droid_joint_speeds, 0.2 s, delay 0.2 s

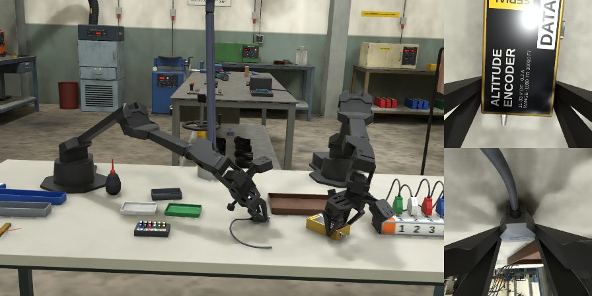R joints 48 58 44 39 59 -69, 420 86 19, -16 63 -76, -98 -22 2, 32. L joints 19 47 58 12 86 49, 533 261 18, -23 -13 -96, -53 85 1, 59. Camera 1576 -231 508, -96 16 -24, 16 99 4

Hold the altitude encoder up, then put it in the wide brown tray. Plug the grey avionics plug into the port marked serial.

[-0.05, -0.07, -0.12, 0.26, 0.32, 0.30, 0.67, 0.00, -0.22, 0.11, 0.04, 0.00, 0.02, 0.17]
